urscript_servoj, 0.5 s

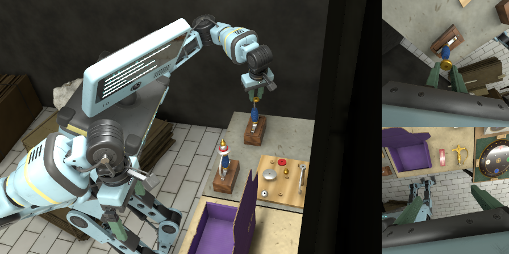R joints 46 128 16 104 138 -111 22, 289 -422 489, 0 0 -100, 0 -100 0, 110. L joints 136 59 -104 106 98 -102 -14, 463 358 217, -11 18 -98, -87 -50 1, 24. Torso joints 405. Base. Camera 634 -895 1187, -26 71 -65, 96 23 -13
servoj([0.7965, 2.2342, 0.2779, 1.8163, 2.4034, -1.9358, 0.3897]) # right
rq_move(0) # right
servoj([2.3817, 1.0239, -1.8208, 1.8548, 1.7059, -1.7778, -0.2443]) # left
rq_move(200) # left
set_torso([0.405])
set_base([0.000, 0.000, 0.0000])

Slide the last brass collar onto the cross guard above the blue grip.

servoj([2.3720, 1.0850, -1.8232, 1.8896, 1.6792, -1.7759, -0.2675]) # left
rq_move(219) # left
set_base([0.000, 0.000, 0.0001])
